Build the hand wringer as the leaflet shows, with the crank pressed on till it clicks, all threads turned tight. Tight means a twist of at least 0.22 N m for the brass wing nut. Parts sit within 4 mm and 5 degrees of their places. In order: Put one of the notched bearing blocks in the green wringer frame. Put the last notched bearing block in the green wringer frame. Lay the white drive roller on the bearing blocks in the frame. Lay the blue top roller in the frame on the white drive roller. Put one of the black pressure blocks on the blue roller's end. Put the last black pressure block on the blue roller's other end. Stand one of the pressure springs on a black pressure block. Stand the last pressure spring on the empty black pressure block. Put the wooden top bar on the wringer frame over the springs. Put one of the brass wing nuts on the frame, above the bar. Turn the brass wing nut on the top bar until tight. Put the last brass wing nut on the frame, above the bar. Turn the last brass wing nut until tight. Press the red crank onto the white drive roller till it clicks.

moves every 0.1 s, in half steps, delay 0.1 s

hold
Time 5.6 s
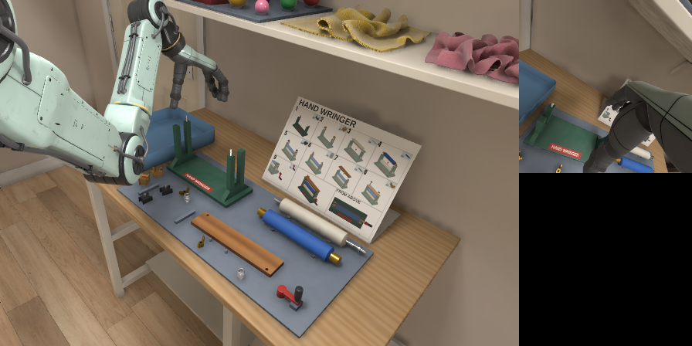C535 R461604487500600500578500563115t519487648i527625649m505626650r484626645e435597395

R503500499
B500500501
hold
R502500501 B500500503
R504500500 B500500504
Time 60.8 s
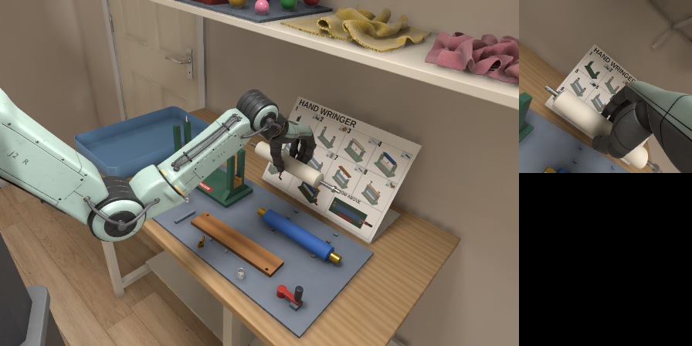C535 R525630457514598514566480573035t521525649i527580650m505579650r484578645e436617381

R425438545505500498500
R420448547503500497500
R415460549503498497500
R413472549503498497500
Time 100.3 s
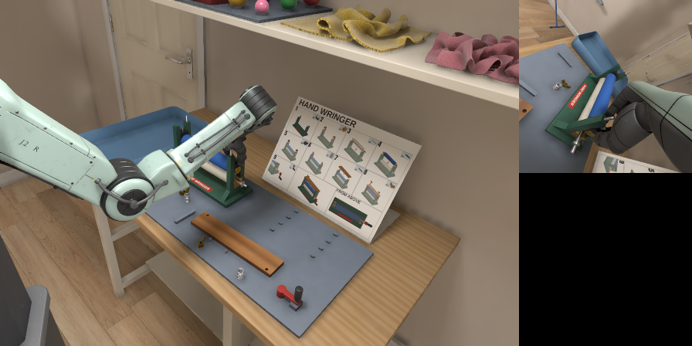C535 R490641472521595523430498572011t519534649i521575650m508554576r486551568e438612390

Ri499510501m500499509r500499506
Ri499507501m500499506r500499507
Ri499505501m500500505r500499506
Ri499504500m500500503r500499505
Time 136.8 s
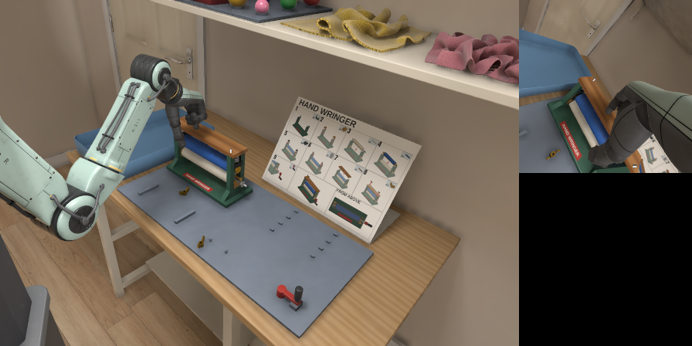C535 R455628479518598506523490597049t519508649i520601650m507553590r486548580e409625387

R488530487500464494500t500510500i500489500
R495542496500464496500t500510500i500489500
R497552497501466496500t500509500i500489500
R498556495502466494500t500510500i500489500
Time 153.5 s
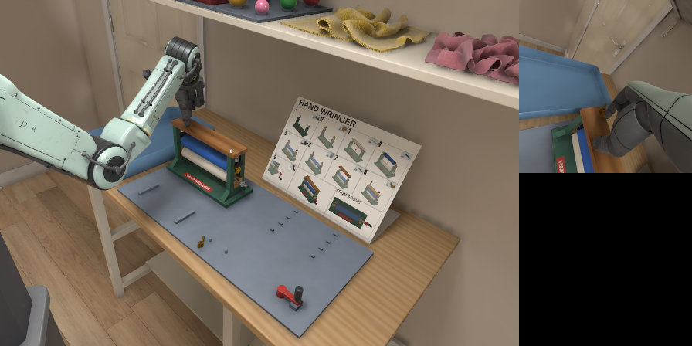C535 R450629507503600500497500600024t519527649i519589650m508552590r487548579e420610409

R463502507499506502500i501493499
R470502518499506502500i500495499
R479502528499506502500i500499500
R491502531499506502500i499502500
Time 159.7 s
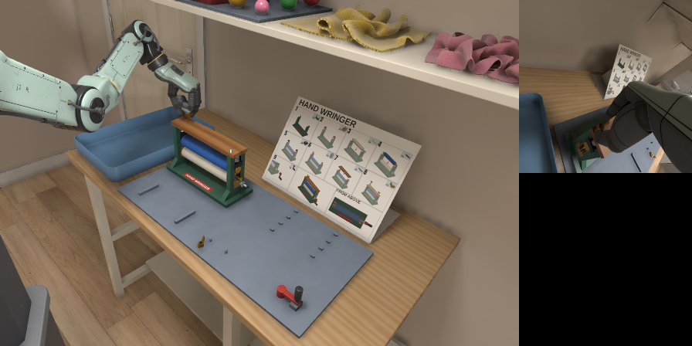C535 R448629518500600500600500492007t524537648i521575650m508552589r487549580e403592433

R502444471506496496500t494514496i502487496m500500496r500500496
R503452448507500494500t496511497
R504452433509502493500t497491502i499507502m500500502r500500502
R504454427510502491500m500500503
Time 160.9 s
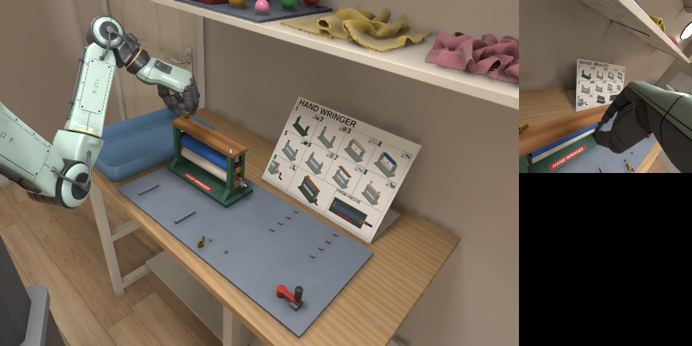C535 R454608476515597521599486492008t520536648i521575650m508552589r487549580e402620400

R523552410502514507500
R522558414501516509500
R520566420501516509500
R517572425500516506500
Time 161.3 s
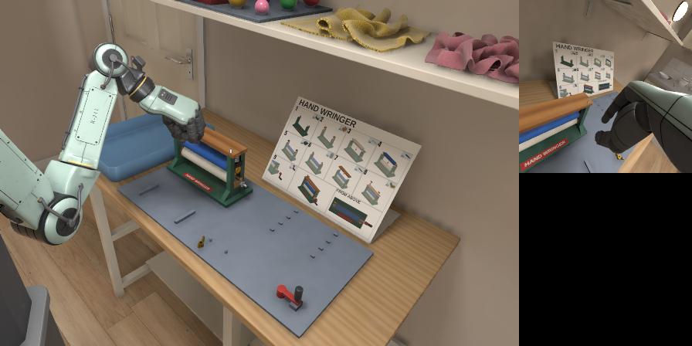C535 R461620453513597523598492481008t520536648i521575650m508552589r487549580e401627383

R515574431500516504500
R513576432501516503500
R511576431502514501500
R512578430504514500500
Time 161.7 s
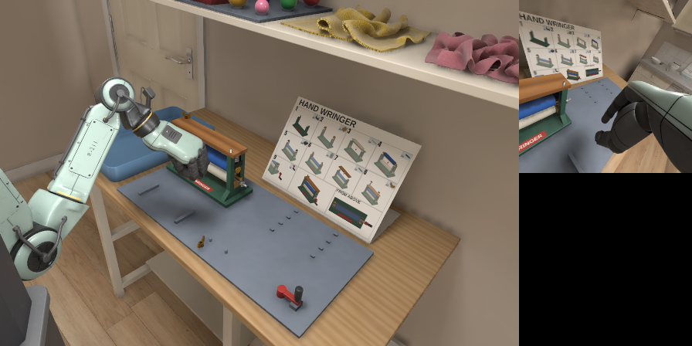C535 R464637438511597523595496470008t520536648i521575650m508552589r487549580e396632366

R512578430505514498500
R513576432506512496500
R511572436506512496500
R507558447503510497500
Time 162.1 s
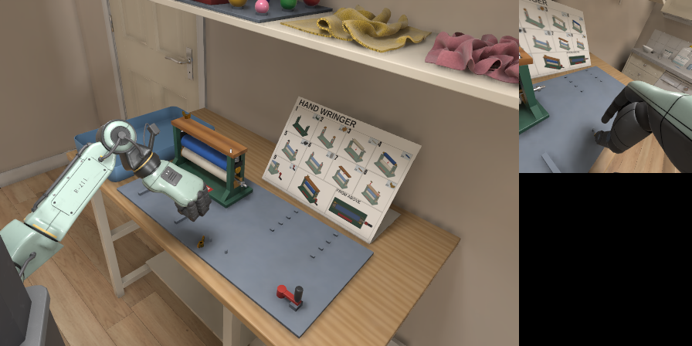C535 R467654422514596525592497461008t520536648i521575650m508552589r487549580e387633348

R505542463501506496500
R504520484
R501506496500502500500
R500500500
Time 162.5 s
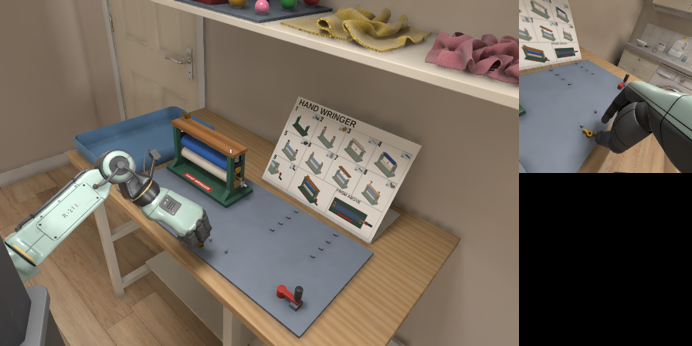C535 R469663414518595527590496456008t519536648i521575650m508552589r487549580e381632340

R500500500500500500500
hold
hold
R501516503
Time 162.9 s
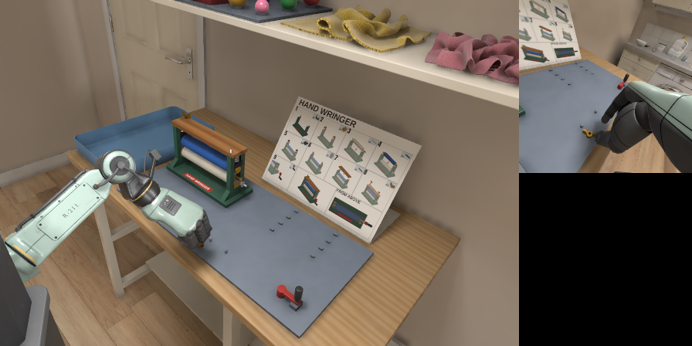C535 R469663414517595527590496456008t519536648i521575650m508552589r487549580e381632340

R502534505
R502536507
R502530505
R503526503
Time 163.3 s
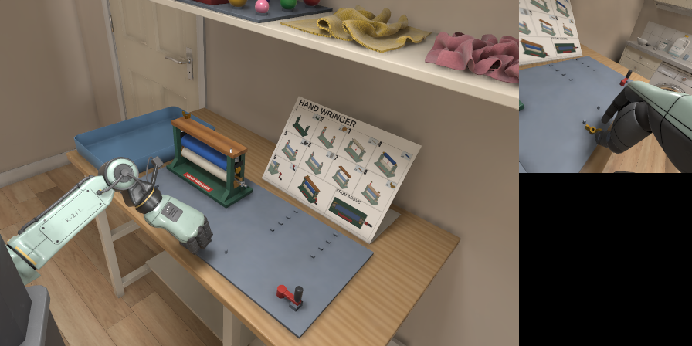C535 R469670415517595526590496456008t519536648i521575650m508552589r487549580e381632340

R501522503
R501514503
hold
R500500500498500499500
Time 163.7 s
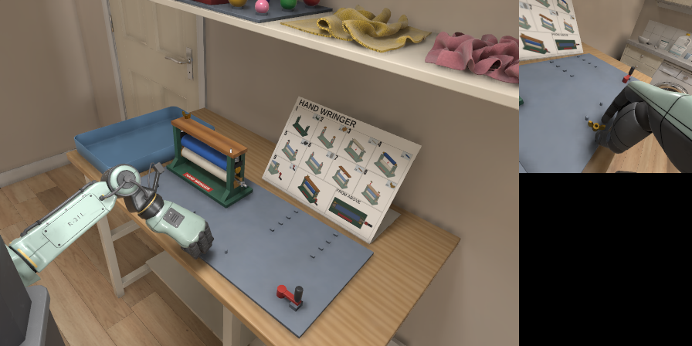C535 R470674416517595527590496456008t519536648i521575650m508552589r487549580e381632340

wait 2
Rt500501500
Rt500505500i500497500
hold
Rt500504500i500497500
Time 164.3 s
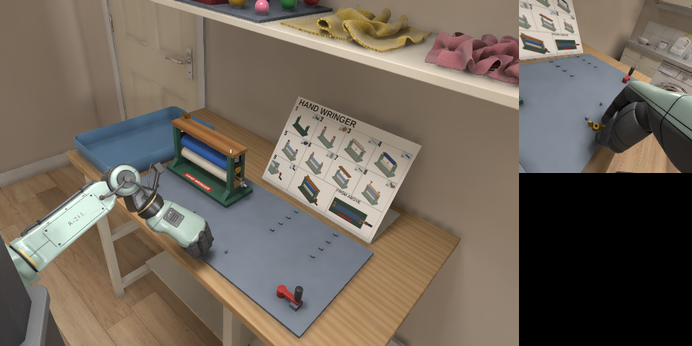C535 R470674416518595526590495456007t520538649i521575650m508552589r487549580e382632340

Rt500504500i500497500
Rt500504500i500497500
Rt500504500i501497500
Rt500504500i501496500
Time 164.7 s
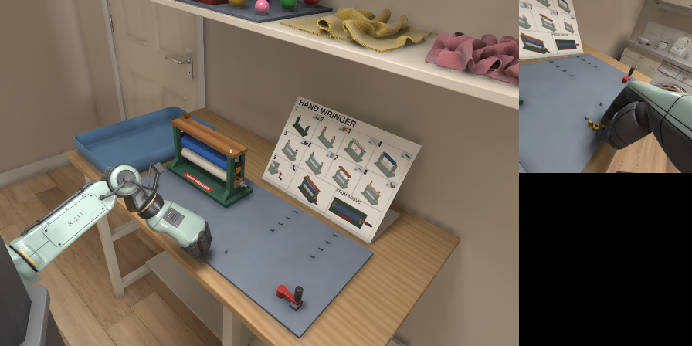C535 R470674416518595526590495456000t520543649i521571650m508552589r487549580e382632340

Rt499504500
Rt500504500i500497500
Rt500501500i500499500
Rt500503499i500496499m500500499r500500499
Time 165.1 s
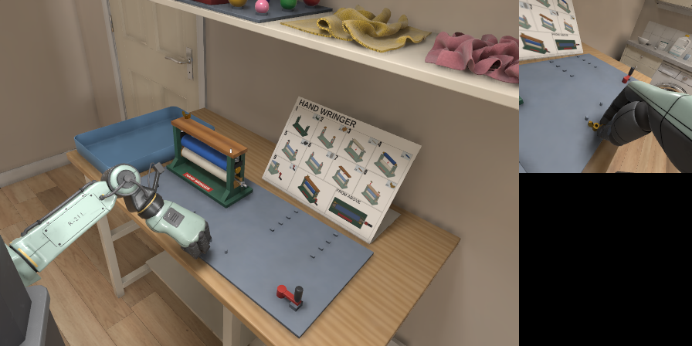C535 R470674416518595526590495456000t519547649i522568650m508552589r487549580e382632340

Rt501507497i501492497m500500496r500500496
Rt501511496i501490496
Rm500500496r500500496
Ri501491497m500500496r500500497
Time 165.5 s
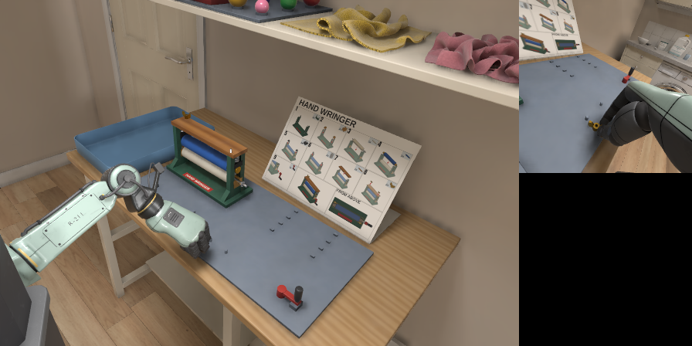C535 R470674416518595526590495456000t520548648i522566650m508552586r487549577e382632340

Rm500500496r500500497
Rm500500496r500500497
Ri502490497m500500496r500501497
R500494500
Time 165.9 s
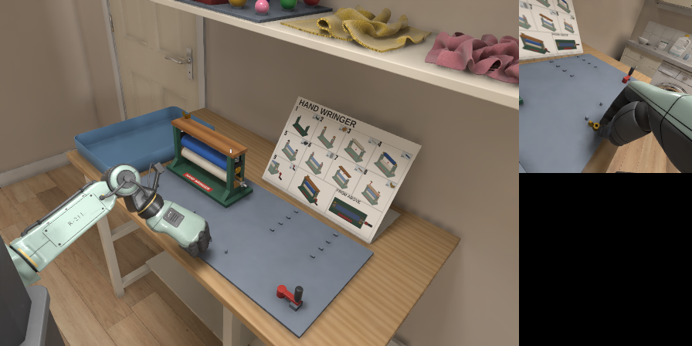C535 R470674416518595526590495456000t519548648i522566650m508553581r487549573e382632340

R500472500m500500497r500501497
R503448503
R508432518501498498500m500501498r500501497
R513424535
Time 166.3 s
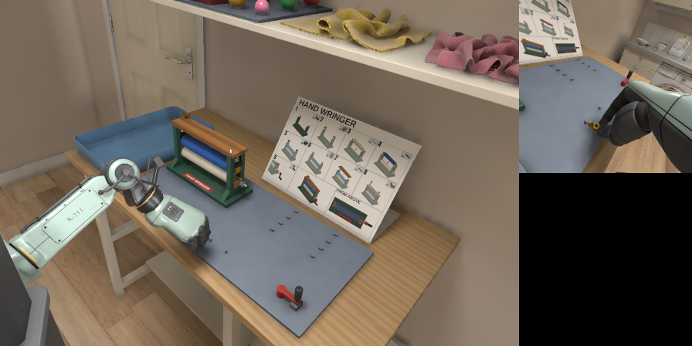C535 R470668416518595526590495456000t519548648i523566650m508553578r487550569e382632341

R519422552501498498500
R524422562501496498500
R524422567501496498500
R524420567503496497500
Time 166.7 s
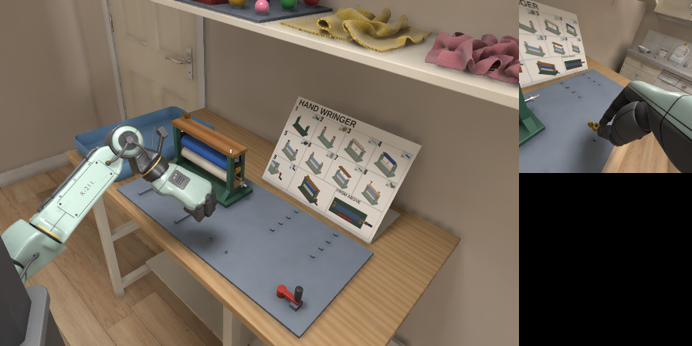C535 R473653424519594527590494457000t519548648i523566650m508554577r487551568e390633353

R526420567504496500500
R526422567503496503500
R525424569504498506500
R524428571506498507500
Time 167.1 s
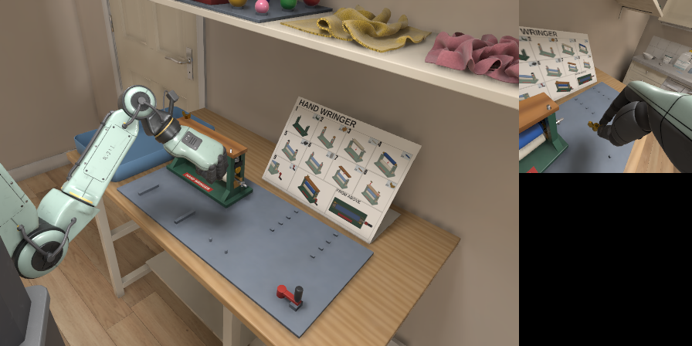C535 R479633441518594529591495460000t519548648i523566650m508554577r487551567e402630372

R523450579501494503500
R522478583494492500500
R518506567493492497500
R514522542
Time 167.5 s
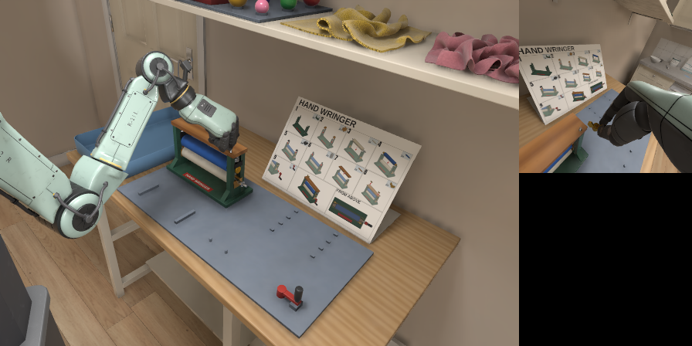C535 R484622458514594530593497463000t519548648i523566650m508554577r487551567e412623390

R507520515499498497500
R502508501
hold
Rt502510497m500500499r499501500
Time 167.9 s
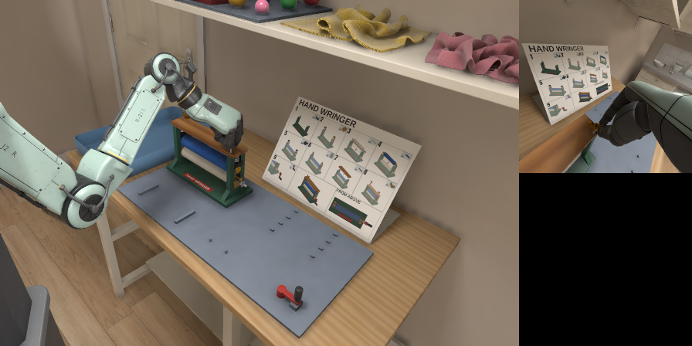C535 R486626464515595528594495465000t519548648i523566650m508554577r487551567e412622392

hold
R497504501502506501500
R496508500504510501500
R496514499
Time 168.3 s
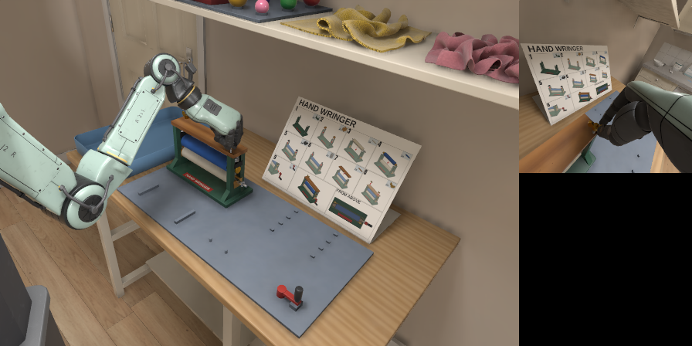C535 R486626464516595528593495464000t520548648i523566650m508554576r486552567e412622392

R498516499501502498500
R500510500
R500504500
hold
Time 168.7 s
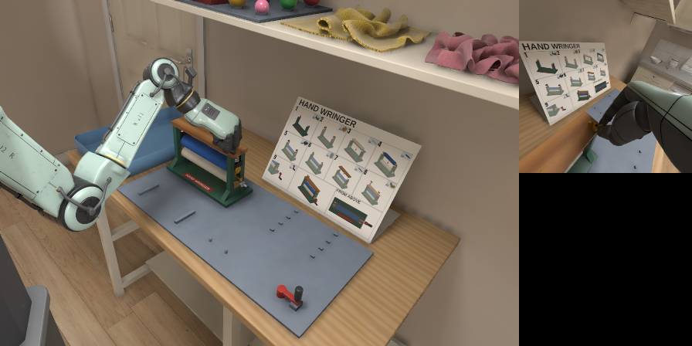C535 R486629464517594529592495461000t520548648i523566650m508554576r486552567e411622391

hold
R500502500499500502500t501505498i501495498
Rt499500500i500499500
Rt500499500i500501500
Rt500499500
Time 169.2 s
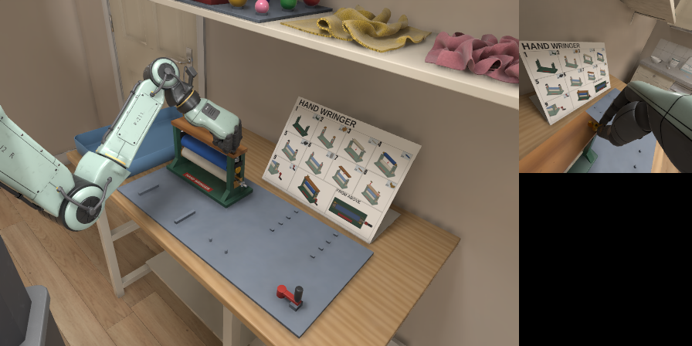C535 R486629464516594529592496461000t520547649i523567650m508554576r486552567e411622392

Rt500499500i500501500
Rt500499500i500501500
Rt500495500i499505500m500500501r500500501
Rt500491500i498509500m500500502r500498505
Rt500488500i498511500m500499509r501497508
Rt500487500i498512500m500499506r501497508
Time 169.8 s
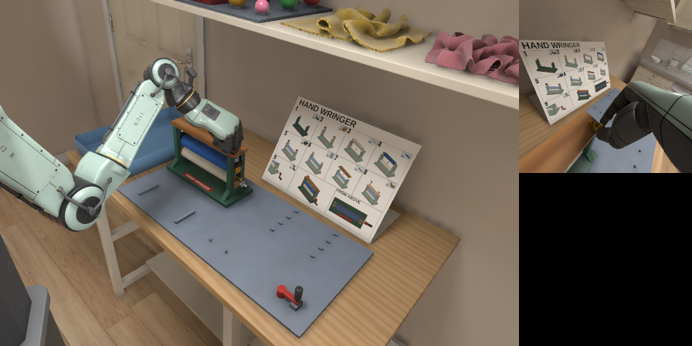C535 R486629464516594529592496461002t520542649i522572650m508554577r486551569e411622392

Rt500490500i499509500m500497506r500499506
Ri499505500m500498505r500500504
Rt500497500
Rr500500502
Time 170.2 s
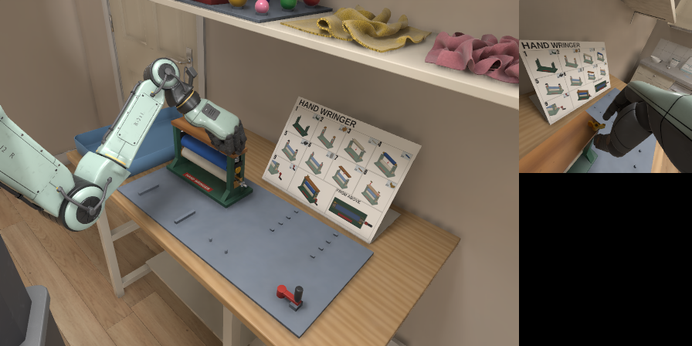C535 R486629464516594529592496461019t520529649i520584650m508551585r486548578e411622392

Rm499501502
hold
hold
R492498505500494500500m500501501
R484494509499488502500
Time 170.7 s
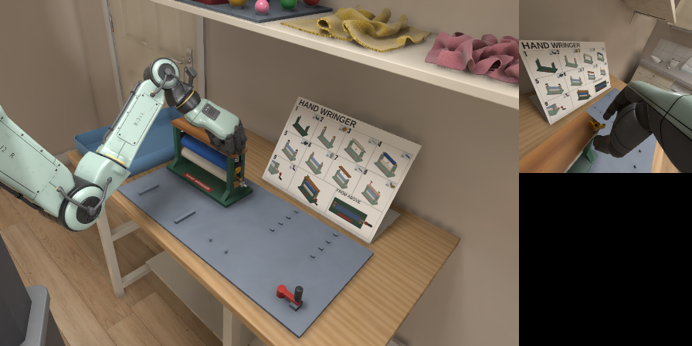C535 R485629464516594529592496461021t519528649i520585650m508551588r486548580e411622392

R480494503499486504500m500501501
R478496496499486504500
R475500497499486504500
R471500502499484502500
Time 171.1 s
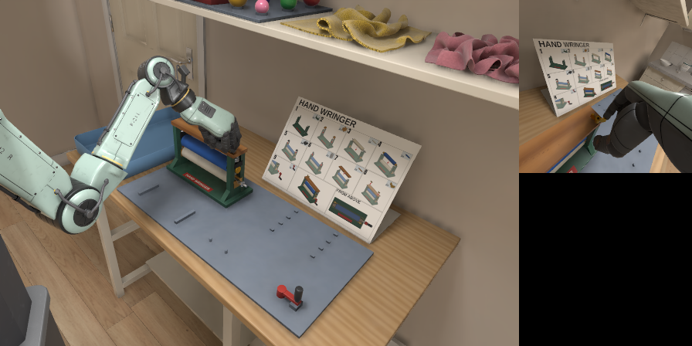C535 R481628465511595529596498471022t519528649i520587650m508552589r486548580e410623390

R473500509499484504500
R478500518499486504500i500496499
R488500525499486502500i500495499
R500500528499484502500i501494499
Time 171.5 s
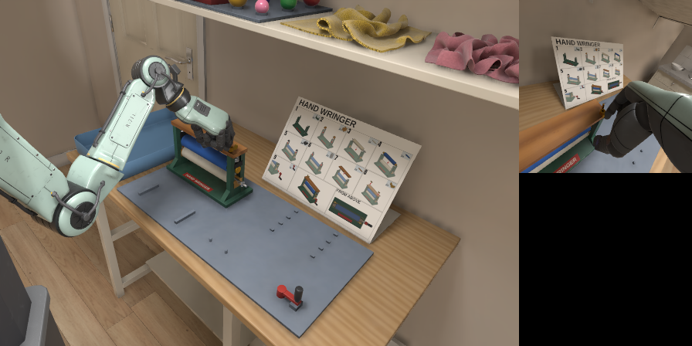C535 R476628467506596529598499482023t519528649i519587650m508552589r486548580e409624389

R512500526497484501500
R520500520498484499500
R527500512498484499500
R532500501498486499500i499503501
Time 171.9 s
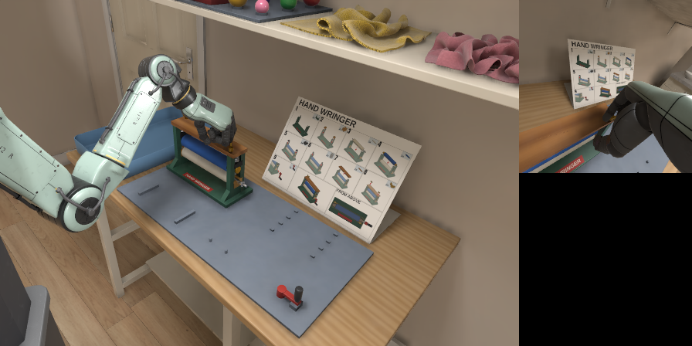C535 R478628472502596528600499494019t519528649i520580649m508552589r486548580e411623391

R530502490499486502500i499505501
R527502480499486502500i499506501
R519502471498486499500i499507501
R511502466498486499500i498507501
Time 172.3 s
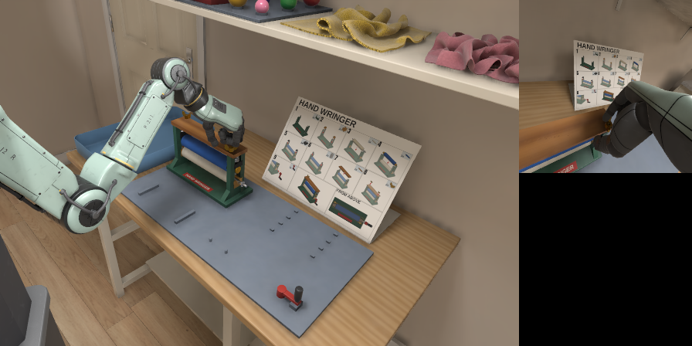C535 R483628470499596527600500504019t520528649i521580649m508552589r486548580e414622390

R501500464498486499500i498506501
R489500466496486499500
R479500475496486500500i499500500
R473500486497486501500i500497499
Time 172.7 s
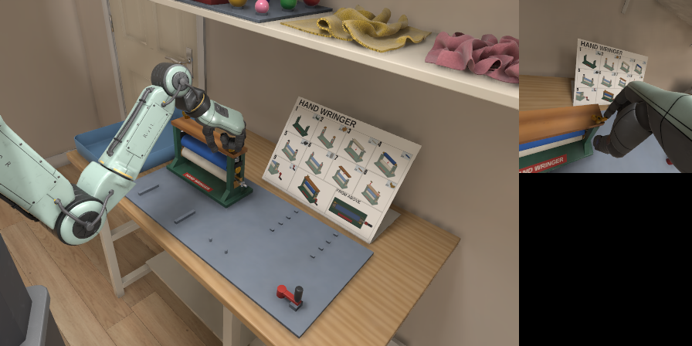C535 R483628463497597524599499517024t520528649i519590651m508552589r486548580e414624385

R471500498498486499500i500496499
R474500507496484499500i500494499
R478500518496484500500i500493499
R486500525497484501500i501492499
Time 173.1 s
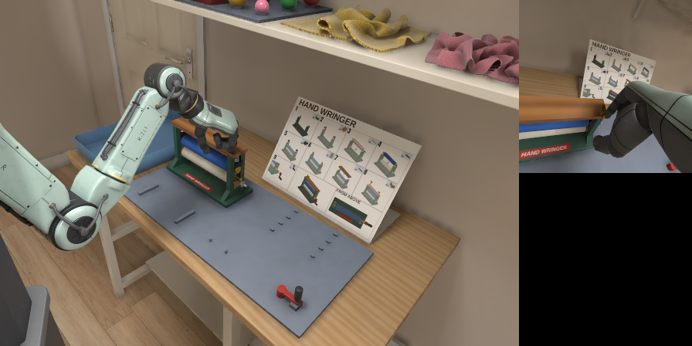C535 R477628462495598521596499528024t519527649i519590650m508552589r486548580e412626382

R494500532500484500500i501493499
R508500531498484499500i500495499
R519502524498484499500i500498500
R528502517498484499500
